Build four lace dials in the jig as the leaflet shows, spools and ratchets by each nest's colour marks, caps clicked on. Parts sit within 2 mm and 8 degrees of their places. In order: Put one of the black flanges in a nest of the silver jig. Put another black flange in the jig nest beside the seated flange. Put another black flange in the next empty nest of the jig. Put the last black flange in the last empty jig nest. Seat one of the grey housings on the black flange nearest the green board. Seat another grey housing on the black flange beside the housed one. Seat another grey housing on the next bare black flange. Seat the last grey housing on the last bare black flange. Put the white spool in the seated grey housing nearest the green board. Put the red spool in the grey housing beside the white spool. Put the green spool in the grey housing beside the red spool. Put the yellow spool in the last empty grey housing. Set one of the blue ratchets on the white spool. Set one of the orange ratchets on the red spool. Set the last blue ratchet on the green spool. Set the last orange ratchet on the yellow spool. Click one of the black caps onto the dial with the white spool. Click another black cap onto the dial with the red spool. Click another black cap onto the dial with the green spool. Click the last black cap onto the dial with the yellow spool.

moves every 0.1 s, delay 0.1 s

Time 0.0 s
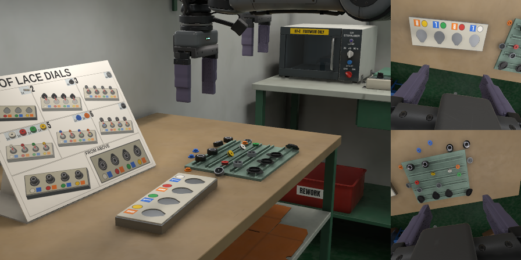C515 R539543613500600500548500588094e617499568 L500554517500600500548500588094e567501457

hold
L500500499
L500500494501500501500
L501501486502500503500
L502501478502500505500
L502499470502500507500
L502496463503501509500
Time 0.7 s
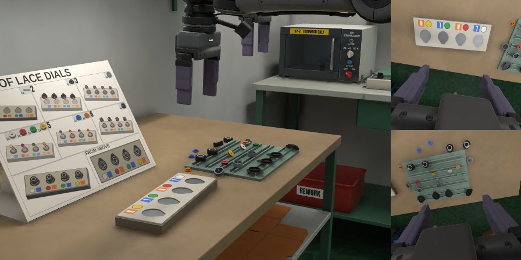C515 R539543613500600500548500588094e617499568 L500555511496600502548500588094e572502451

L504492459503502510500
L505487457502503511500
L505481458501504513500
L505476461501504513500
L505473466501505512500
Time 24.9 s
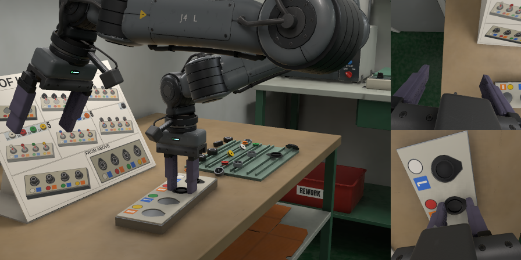C515 R492605520501600499590499457037e570522522 L436557462458590510558518580094e531513402

hold
hold
R499493500
R500486502500498500500
R506481509500487500500
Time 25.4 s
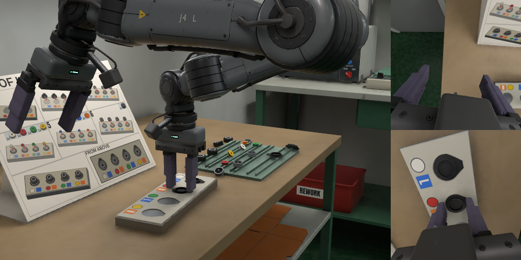C515 R491603520500600499591499458038e570522523 L435557462457590510558518580094e531513402

R513480515500475500500
R520487522500469500500
R523494525500467500500
R525498526500467500500
R524500527500467500500
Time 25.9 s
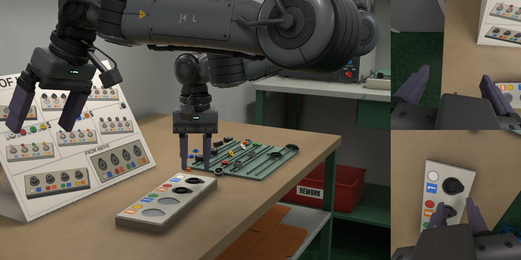C515 R500596531500600500600500508038e581524539 L436557462458590511558518580094e532513402

R524501527500467500500
R524500527500467500500
R524500527500468500500
R524501527500468500500
R524500527500468500500
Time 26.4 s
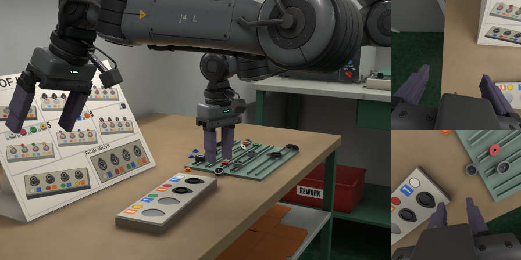C515 R514596546501600500575500566038e598519540 L436557462458590511558518580094e532513402

R524500527500468501500
R524500527500467500500
R524500526500467500500
R523500527500468500500
R524501527500468500500
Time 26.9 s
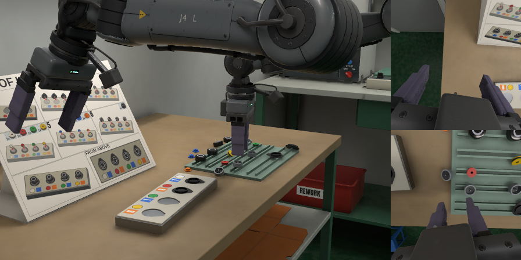C515 R527596562500600500522500598038e606513530 L436557462457590511558518580094e532513402

R524500528500467500500
R524500527500467500500
R523500527500467500500e496503501
R523500526500468500500e497504508
R524500528500468500500e498504512
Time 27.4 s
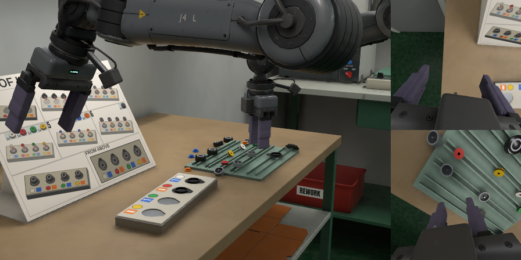C515 R540596577500600500459500591038e604513525 L435557462457590511558518580094e531513402

R524501527500468500500e502504518
R522505525500468500500e511500528
R520508522500471500500e517496533
R512510514500483500500
R505510505500494500500
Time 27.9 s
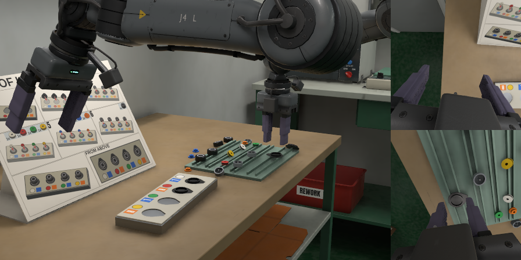C515 R552599591500600500416500554038e608513537 L436557462458590511558518580094e531513402

R501507500
R500503500
hold
hold
hold
R499505500
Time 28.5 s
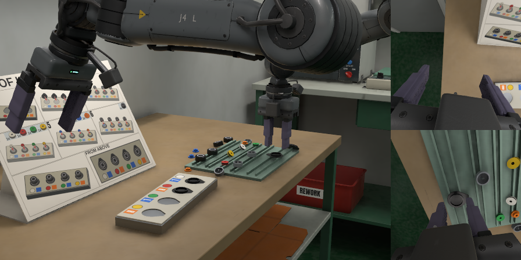C515 R552601591500600500415500552038e610512541 L436557462457590511558518580094e531513402

R499510501
R500511501
R500509501
R500506500
R500504500
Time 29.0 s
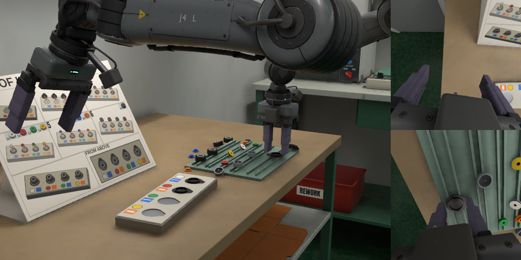C515 R552606592500600500415500552038e611512543 L436557462457590511558518580094e531513402

hold
hold
hold
R500500500500500500463
hold
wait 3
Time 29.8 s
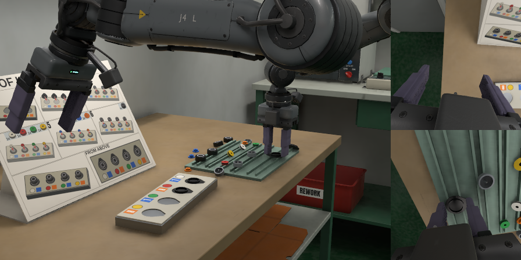C515 R552607592500600500415500552036e611512544 L436557462457590511558518580094e531513402

hold
hold
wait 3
Re502499504
Re507496514
Re510493522
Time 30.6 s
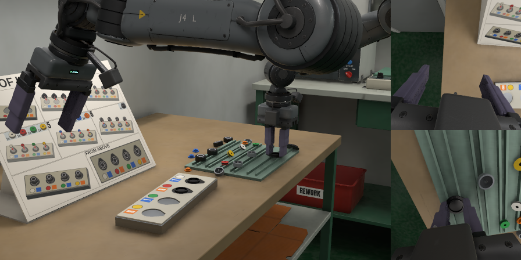C515 R552607592500600500415500552028e611512544 L435557462457590510558518580094e531513402

R500500500e510491524
Re509491524
R500496500e508491522
R500488500e506493513
R496481495500508500500
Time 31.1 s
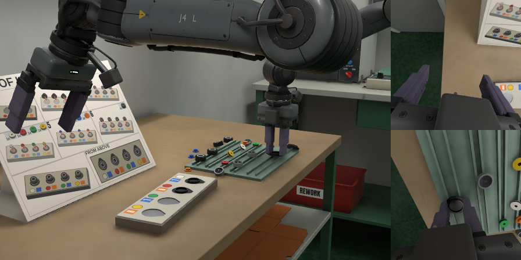C515 R552605592500600500415500552028e617507557 L436557462457590511558518580094e531513402

R490477487500520500500
R482481477500529500500
R477490471500532499500
R473497467499533500500
R472499466500533500500
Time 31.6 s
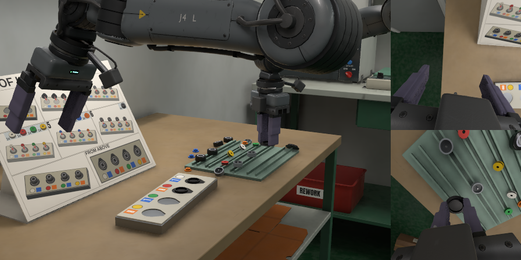C515 R544596581500600500447500585028e612511543 L435557462457590510558518580094e531513402

R473500466500533500500
R473500467500533500500
R473500467500533500500
R473500466500533501500
R473500467500533501500
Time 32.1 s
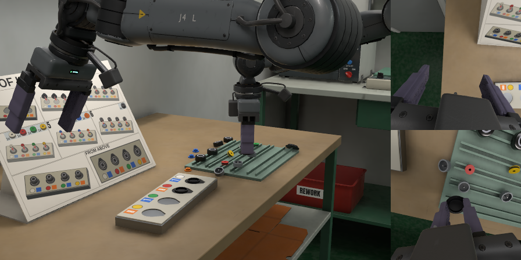C515 R529596561500600500509500600028e609512535 L435557462457590510558518580094e531513402

R473500467500532500500
R473500466500533500500
R473500467500533500500
R473500467500532500500
R473500466500533500500
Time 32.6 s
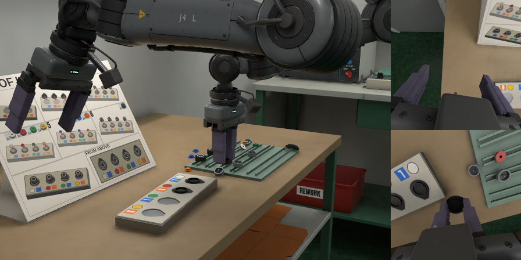C515 R514596542500600500567500575028e602517545 L436557462457590510558518580094e531513402

R473499466500533500500
R473499466499533500500
R472500466499533501500
R473500466500533500500
R473500467500533500500
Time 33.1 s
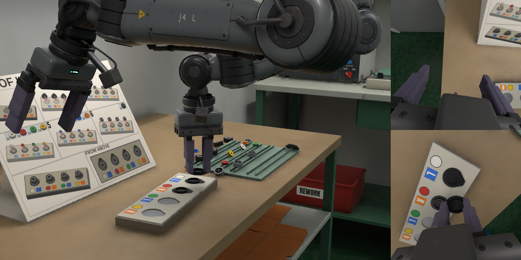C515 R499596523500600500598500519028e584523545 L436557462457590510558518580094e531513402

R473499467500533500500
R475503468500531500500
R477508472500529500500
R485511480500521500500
R493511491500509500500
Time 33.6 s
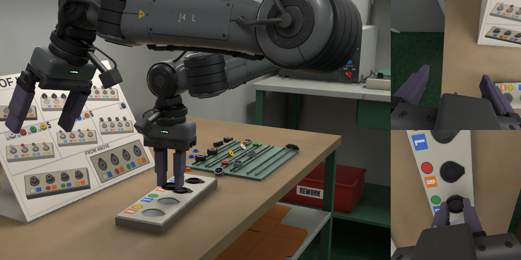C515 R486599506500600500592500461028e565524532 L435557462457590510558518580094e531513402

R499508499500502501500
R500504500
R500502500500500500500
hold
hold
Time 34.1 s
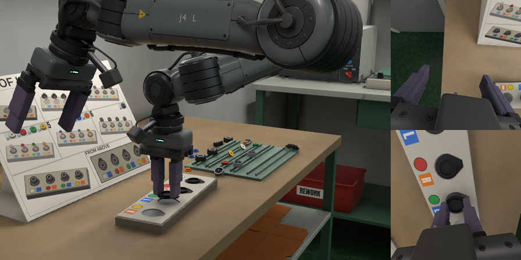C515 R485602505500600500590500457028e563523526 L435557462457590510558518580094e531513402

hold
hold
R501504499
R501507499
R500507499
R499505500
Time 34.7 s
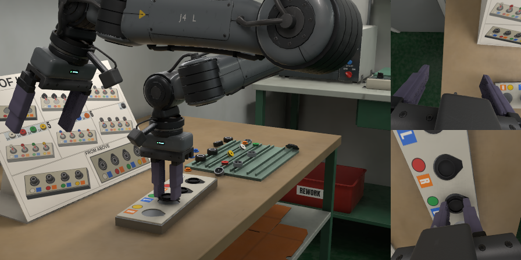C515 R485604505500600500590500457028e563523525 L436557462457590510558518580094e531513402

R500504500
hold
R500503500
hold
hold
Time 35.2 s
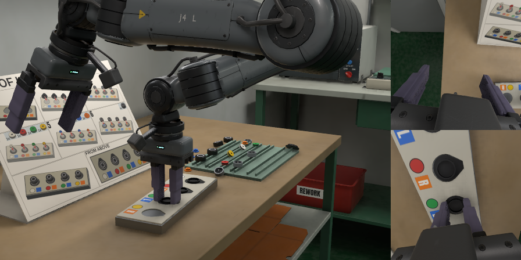C515 R485606505500600500590500457028e563523524 L436557462457590511558518580094e531513402

R500500500500500500510
hold
hold
hold
hold
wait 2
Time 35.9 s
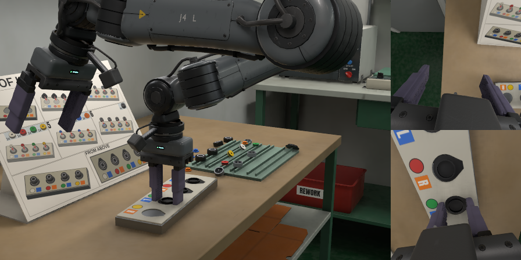C515 R485606505500600500590500457038e563523524 L436557462457590511558518580094e531513402

hold
Re502502508
Re503504517
Re503505521
Re503504520
Re503503518
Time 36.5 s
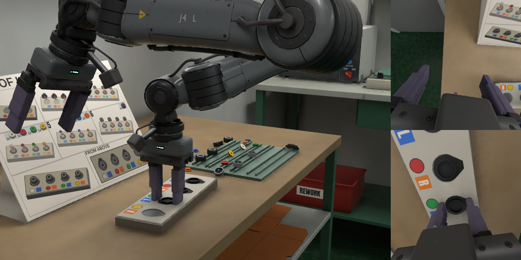C515 R485606505500600500590500457038e564524530 L436557462457590511558518580094e531513402

Re502502517
Re501501516
Re500501514
Re499501513
R500495500
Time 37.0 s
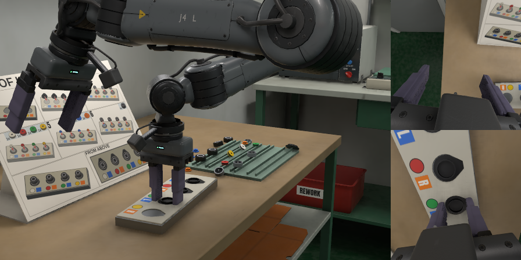C515 R485606505500600500590500457038e564525540 L436557462457590511558518580094e531513402

R500488500
R503479502499495500500
R507471508500487500500
R516475521500481500500
R525485533500477500500
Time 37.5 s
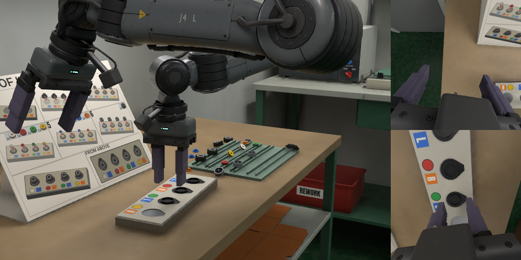C515 R487595507499600500595501469038e567526545 L435557462457590511558518580094e531513402

R532494540500476499500
R533499543500475499500
R532501542500475500500
R532501542500475500500
R532500542501475500500
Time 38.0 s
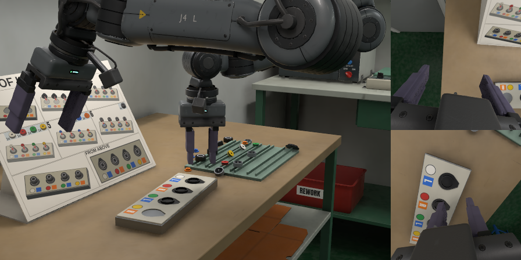C515 R504592530500600499599500516038e588522552 L436557462458590511558518580094e532513402

R533500542501476500500e531488494
R532500542500476500500e526489487
R532500542500476500500
R532501542500475499500
R532501543501475499500
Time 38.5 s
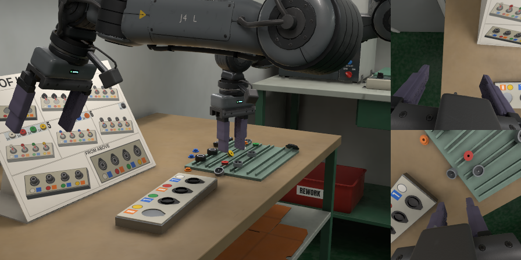C515 R522592554499600500580501560038e605515546 L436557462458590511558518580094e532513402

R532500542501476500500
R533500542500476500500e504497502
R533500542500475499500e507495522
R532500543500475499500e514490537
R532500543500476500500e518485539
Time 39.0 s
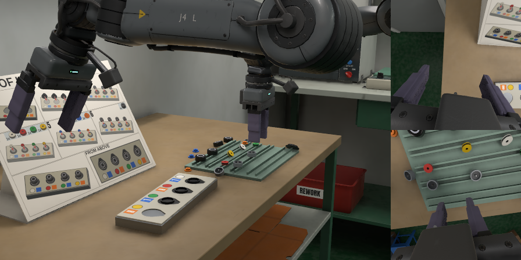C515 R539592578500600500542500591038e610512546 L435557462457590511558518580094e531513402

R533501542500476500500
R532501541497476503500
R531500539491476506500
R530499538487475510500e511473545
R529499537485476514500e508465555
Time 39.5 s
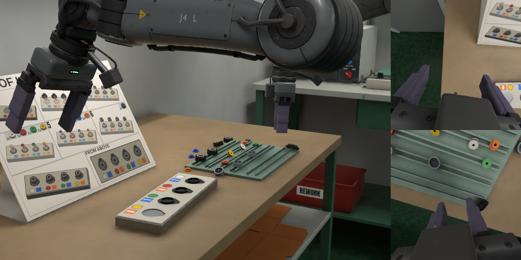C515 R557593601494599490496510599038e620501568 L436557462458590511558518580094e532513402

R529500537485477516500e498469553
R527503535486477518500e484479548
R516512519487480518500e474490542
R504523502490484515500e467502533
R498523495495490510500e473507518
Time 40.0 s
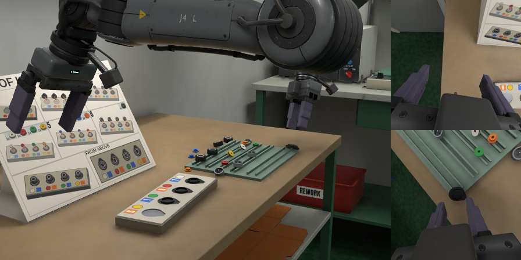C515 R569596617476587458450526583038e615488595 L436557462457590511558518580094e531513402

R497514494498496504500
R499508496
R500504498500500500500
R500502499
hold
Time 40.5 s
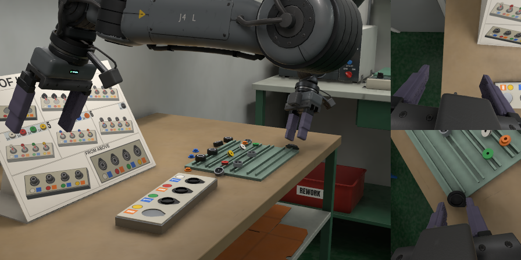C515 R568602614473584453443526578038e606491600 L435557462457590510558518580094e531513402

hold
R497504498499500500500
R496508496
R496509496499500500500
R497508496
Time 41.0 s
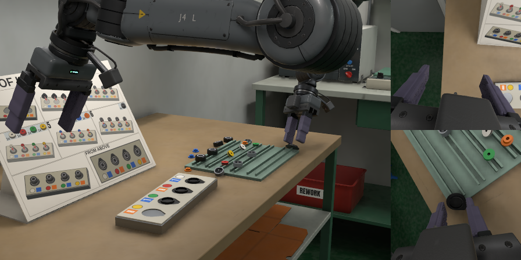C515 R567605613473584452443526578038e604493599 L435557462457590510558518580094e531513402

R498506497
R500504498
hold
R499500500
hold
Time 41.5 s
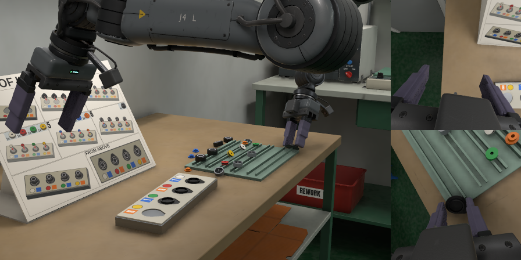C515 R567607612473584452443527578038e602495599 L436557462457590511558518580094e531513402

hold
R500500500500500500463
hold
hold
hold
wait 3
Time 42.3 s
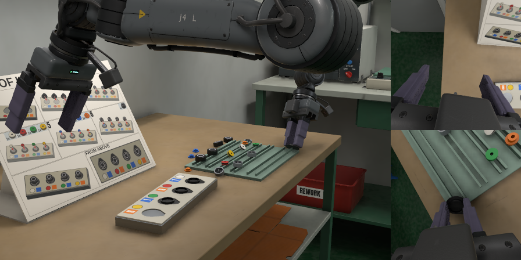C515 R567607612473584452443527578028e602495599 L436557462457590511558518580094e531513402

hold
R502494503
R505487507501500499500
R509481513504503495500
R509476515508507491500
R503474509510508489500
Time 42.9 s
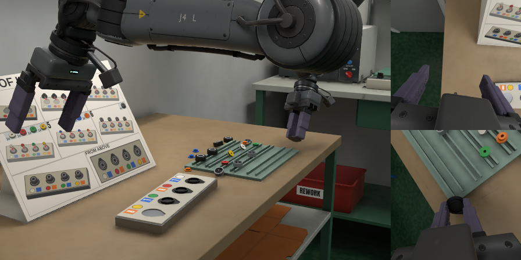C515 R569601616477587457447526581028e607491599 L435557462457590511558518580094e531513402

R496475499511509489500
R488485487511509490500
R482496477512509491500
R479500473512510491500
R480501473512510491500
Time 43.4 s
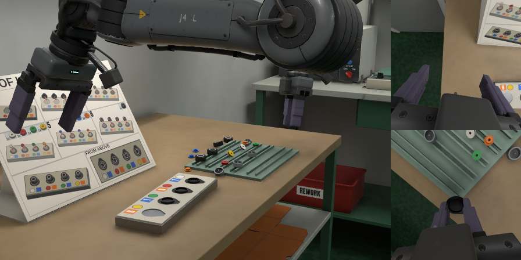C515 R564592611490598481467515593028e622483592 L436557462457590511558518580094e531513402

R481501474512509492500e500517482
R479500473512510493500
R476500468507511495500
R473500464502512498500
R470500460500514500500
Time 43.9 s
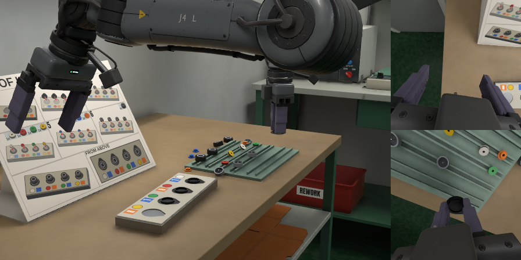C515 R552592594500600500488500599028e622492582 L436557462457590510558518580094e531513402

R469500457500514500500
R469500457500514500500
R469500458500514500500
R469500457500514500500
R468501456500515500500
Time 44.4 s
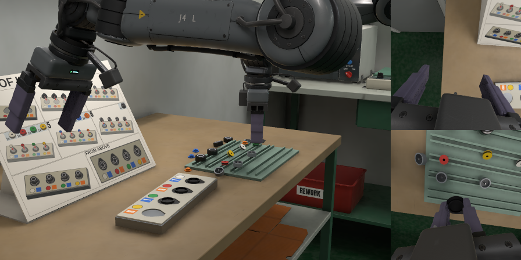C515 R535592570500600500516500599028e613507568 L436557462457590510558518580094e531513402

R468501457500515500500
R469500457500514500500
R469499457500514501500
R469499458500514501500
R469500458500514500500
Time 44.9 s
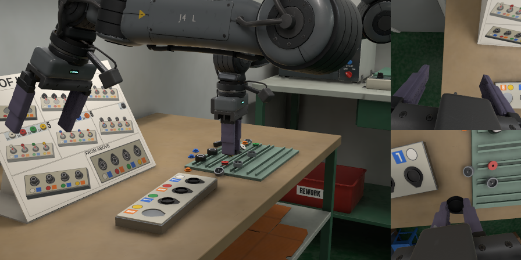C515 R518592546500600501543500590028e601517555 L436557462457590510558518580094e531513402

R469500457499514500500
R469500457499514501500
R469500457500514501500
R469500458500515500500
R468499457499515500500
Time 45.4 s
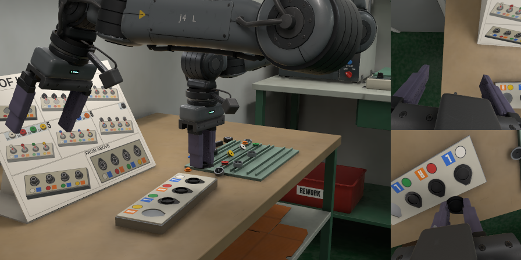C515 R501592522500600500566500575028e584523554 L436557462457590510558518580094e531513402

R469499456499514501500
R469500457500514501500
R469502458500514500500
R470504459499514500500
R478513469499512501500
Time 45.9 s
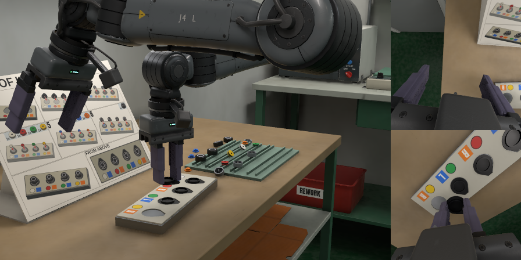C515 R483593497500600500585500553028e562526545 L435557462457590510558518580094e531513402

R486522481500510501500
R494520492500506501500
R498512498e493499501
R500507500
R500504501
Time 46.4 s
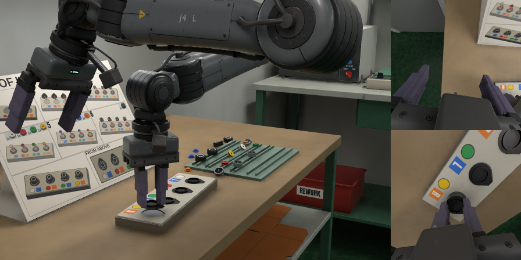C515 R478602490499600500591501542028e551524540 L436557462457590510558518580094e531513402

hold
hold
hold
R501504500
R501508500
R500507500
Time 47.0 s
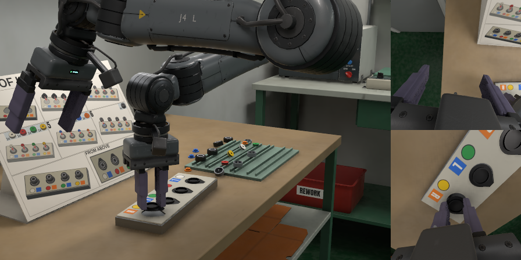C515 R478603490499600500591501543028e550524540 L435557462457590511558518580094e531513402

R500505500
R500504500
hold
R500501500
hold
hold
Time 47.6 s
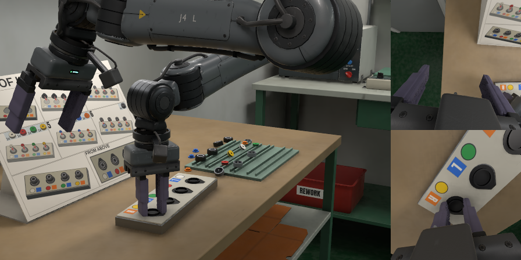C515 R478606490499600500591501543028e549524540 L436557462457590511558518580094e531513402

R500501500500500500510
hold
hold
hold
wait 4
R501494500
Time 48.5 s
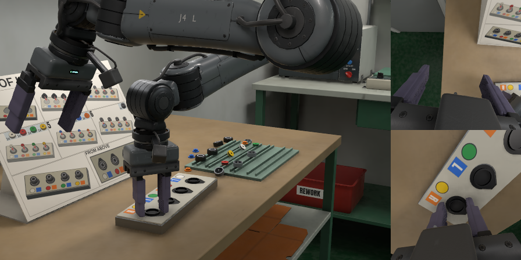C515 R478606490499600500591501543037e549524540 L435557462457590511558518580094e531513402

R501487501500501500500
R502477505500505500500
R506472512500510500500
R514478526500514500500
R520488539500516499500
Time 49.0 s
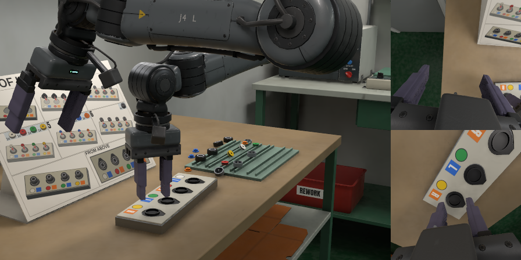C515 R480596492499600500594501535038e555525541 L435557462457590511558518580094e531513402

R523495546500517499500
R523499546501517499500
R522501544501517499500
R521501543501516500500
R520500540505514498500
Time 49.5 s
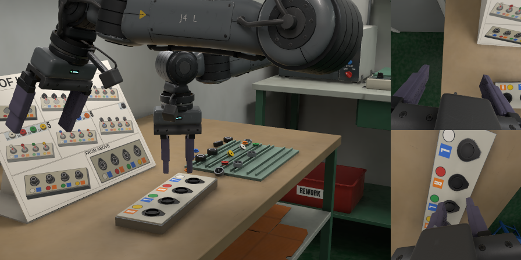C515 R491593516500600500600500504038e574525549 L436557462458590511558518580094e532513402

R519500537510513495500
R516500536512512494500
R517500536512512495500
R518500535512512496500
R518501535513511496500
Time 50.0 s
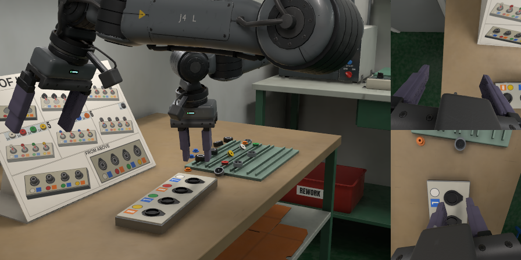C515 R501593537509598515597495478038e579523562 L435557462457590511558518580094e531513402

R517507534513511496500
R516513532513511496500
R514518526512511497500
R511521519511509498500
R507517511507505499500
